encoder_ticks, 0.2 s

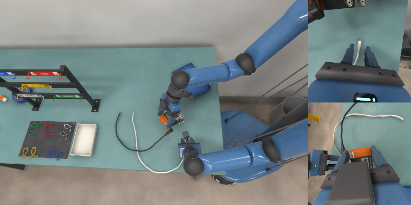R joints -32 28 81 15 -83 -5, 569 156 137, 23 45 -86, 65 -73 -21, 69. L joints 22 2 100 39 -105 90, 451 221 55, 13 -60 -79, -98 -22 0, 34. Torso joints 719. Camera 476 480 1006, 16 -41 -90, -98 -20 -9
1686,2364,2974,2221,1107,1987,69,2302,2071,3183,2494,851,3069,34,719

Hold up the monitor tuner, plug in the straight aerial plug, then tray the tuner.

1686,2365,2975,2222,1105,1986,59,2301,2070,3184,2493,851,3070,34,719
